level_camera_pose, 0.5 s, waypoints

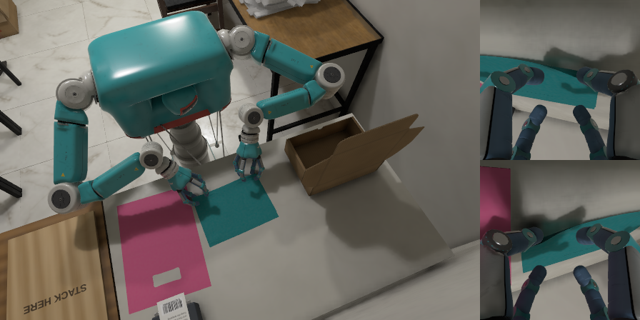R -167 910 369, 60 74 -32, 75 -65 -12, 48, tips 0 -31 124, 30 0 123, 0 30 123, -30 0 123. L -1 905 440, -5 79 -61, 46 56 69, 47, tips 0 31 124, 30 0 123, 0 -29 124, -30 0 123. Base. Camera 944, -3 88 48, 100 3 0
R458728342560574468575435488048t500500500i500500500m500500500r500500500 L500726360495579439546556569047t500500500i500500500m500500500r500500500 B500500500

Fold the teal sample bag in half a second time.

R458715343547588499583455467054t500498500i504500500m500504500r496500500 L500714361482594471539533586054t500502500i504500500m500496500r496500500
